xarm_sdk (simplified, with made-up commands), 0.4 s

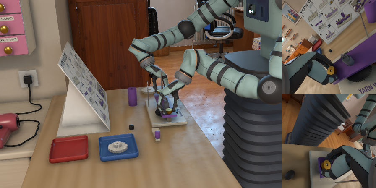R 436 -118 60, 0 0 -100, -66 75 0, 24, tips 11 20 104, 20 57 106, 5 56 105. L 442 98 60, 0 1 -100, -98 -19 0, 24, tips 13 -20 104, 20 -57 106, 5 -57 106. Base. Camera 646 1211 529, -9 -94 -34, -99 11 -6
right.set_servo_cartesian([436.3, -118.0, 60.1, -179.9, -0.1, -138.5])
right.set_gripper_position(254)
right.move_thumb(10.6, 19.6, 104.1)
right.move_index(20.0, 56.5, 105.6)
right.move_middle(4.7, 56.1, 105.5)
left.set_servo_cartesian([442.4, 97.7, 59.8, -179.8, 0.6, -78.8])
left.set_gripper_position(256)
left.move_thumb(13.0, -19.8, 104.4)
left.move_index(20.4, -56.5, 105.6)
left.move_middle(4.8, -56.8, 105.7)
base.move(0.0, 0.0, 0.0)

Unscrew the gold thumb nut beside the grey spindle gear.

right.set_servo_cartesian([436.2, -117.8, 60.0, -179.9, -0.1, -185.8])
right.set_gripper_position(334)
right.move_thumb(12.5, 17.2, 105.1)
right.move_index(20.0, 61.1, 105.6)
right.move_middle(4.7, 61.1, 105.5)
left.set_servo_cartesian([442.1, 98.1, 59.3, -180.1, 0.1, -125.8])
left.set_gripper_position(332)
left.move_thumb(13.0, -16.4, 104.4)
left.move_index(20.4, -61.2, 105.6)
left.move_middle(4.9, -61.3, 105.6)
base.move(0.1, 0.0, 0.0)
